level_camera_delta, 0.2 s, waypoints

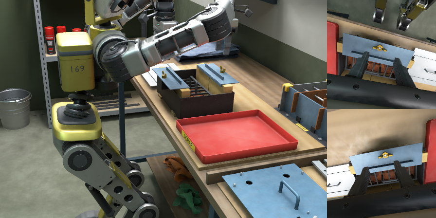R 226 391 1361, 0 100 0, 34 0 -94, 52. L 10 391 1285, 0 100 0, -33 0 94, 52. Base. Camera 601, 1 43 91, 100 -2 0

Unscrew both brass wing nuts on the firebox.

R501506498500501500494 L501507499500501500495 B500500500
